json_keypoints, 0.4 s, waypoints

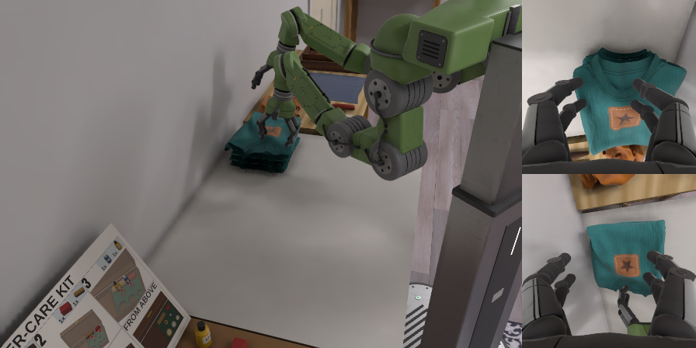R 679 133 205, 22 22 -95, -81 -50 -30, 110, tips 18 -63 147, 18 63 147, -18 62 147, -18 -63 147. L 551 214 112, 14 11 -98, 78 61 18, 70, tips 18 41 147, 18 -45 146, -18 -43 146, -18 43 146. Base. Camera -579 984 916, 70 -43 -57, -56 -83 -5
{"right": {"points": [652.4, 106.6, 319.3, 731.6, 165.1, 225.0, 626.7, 100.0, 185.5], "thumb": [18.1, -63.1, 146.8], "index": [18.4, 62.6, 146.9], "middle": [-18.4, 62.4, 146.8], "ring": [-18.4, -62.9, 146.8]}, "left": {"points": [534.2, 200.1, 230.5, 585.4, 241.0, 120.4, 515.6, 186.4, 104.5], "thumb": [18.2, 41.2, 146.6], "index": [18.4, -44.8, 146.4], "middle": [-18.4, -43.5, 146.2], "ring": [-18.4, 42.9, 146.2]}, "base": [0.0, 0.0, 0.000]}

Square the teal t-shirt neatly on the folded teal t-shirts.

{"right": {"points": [652.4, 106.6, 319.3, 731.8, 165.2, 225.0, 626.5, 100.0, 185.5], "thumb": [18.2, -63.1, 146.8], "index": [18.4, 63.5, 146.8], "middle": [-18.4, 62.6, 146.7], "ring": [-18.4, -63.3, 146.7]}, "left": {"points": [525.5, 193.9, 229.0, 570.0, 229.5, 117.2, 513.1, 185.2, 104.4], "thumb": [18.2, 33.1, 146.6], "index": [18.4, -33.9, 146.4], "middle": [-18.4, -34.9, 146.2], "ring": [-18.4, 34.4, 146.2]}}
